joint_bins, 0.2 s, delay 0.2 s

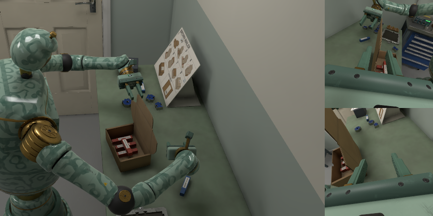R joints 61 46 -55 76 141 -67 -50, 591 -190 172, 24 86 -44, 96 -29 -4, 58. L joints 58 42 -50 88 151 -72 -52, 520 98 236, -1 -97 -23, -100 1 0, 34. Torso joints 334. Base. Camera 18 -1159 1245, 35 70 -62, 92 -40 8

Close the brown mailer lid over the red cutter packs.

128 128 128 127 128 127 128 135 128 128 128 129 126 131 129 0 128 128 128 128
